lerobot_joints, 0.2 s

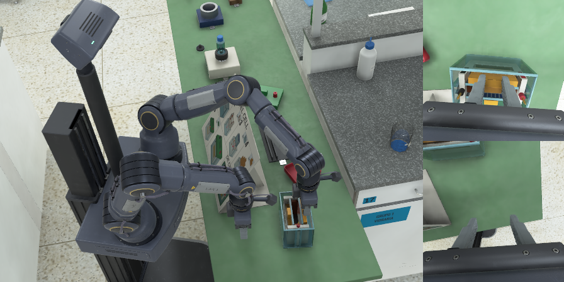R joints -11 25 6 110 -27 54 22, 410 -138 170, 0 1 -100, 21 -98 -1, 57. L joints -11 66 26 56 -44 75 -126, 592 -8 122, 0 0 -100, 21 -98 0, 27. Torso joints 577. Base. Camera 599 -989 1537, -19 64 -74, 98 20 -8
{"right_j1.pos": -11.2, "right_j2.pos": 24.8, "right_j3.pos": 5.7, "right_j4.pos": 109.9, "right_j5.pos": -26.5, "right_j6.pos": 54.4, "right_j7.pos": 21.7, "right_grip.pos": 52, "left_j1.pos": -11.0, "left_j2.pos": 66.3, "left_j3.pos": 26.1, "left_j4.pos": 56.3, "left_j5.pos": -43.9, "left_j6.pos": 74.9, "left_j7.pos": -126.2, "left_grip.pos": 25, "t1.pos": 576.5, "forward.pos": 0.0, "left.pos": 0.0, "turn_left.pos": 0.0}

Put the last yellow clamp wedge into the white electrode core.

{"right_j1.pos": -11.2, "right_j2.pos": 24.8, "right_j3.pos": 5.8, "right_j4.pos": 109.8, "right_j5.pos": -26.4, "right_j6.pos": 54.6, "right_j7.pos": 21.6, "right_grip.pos": 52, "left_j1.pos": -10.2, "left_j2.pos": 68.5, "left_j3.pos": 25.2, "left_j4.pos": 57.6, "left_j5.pos": -44.8, "left_j6.pos": 71.4, "left_j7.pos": -125.5, "left_grip.pos": 19, "t1.pos": 575.9, "forward.pos": 0.1, "left.pos": -0.1, "turn_left.pos": 0.0}
